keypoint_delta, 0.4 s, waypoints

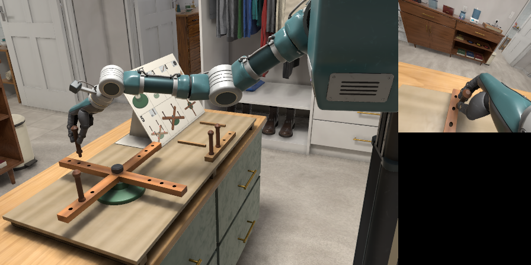R -387 436 976, -23 95 -23, -77 -4 64, 6, tips 15 34 124, 24 54 125, 7 56 125, -10 40 58, -20 38 54. Base. Camera 619, -2 40 91, 100 4 0

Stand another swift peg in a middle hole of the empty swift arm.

R497508494495499503504500495t502513496i498493498m499493497r500500499l501500500 B500500500
